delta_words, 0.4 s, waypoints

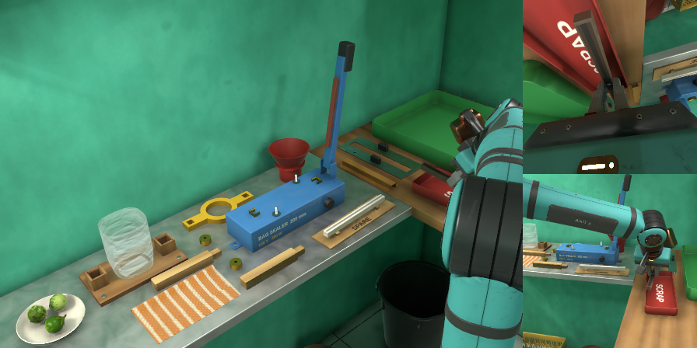R 407 745 1104, -28 86 43, -84 -1 -54, 13. Camera 1656, -4 53 84, 100 7 0

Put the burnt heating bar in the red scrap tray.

R right 38 down 14 near 1 ccw 9 close 5
